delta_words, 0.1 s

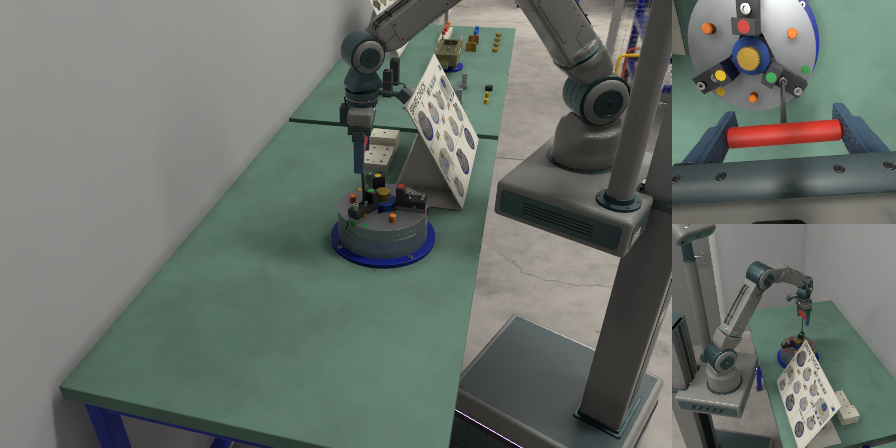R 33 596 1170, -2 100 1, -14 0 -99, 95. Base. Camera 1679, -2 55 84, 100 4 0

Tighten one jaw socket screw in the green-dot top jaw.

R down 1 tipaway 0 close 10 B500500500
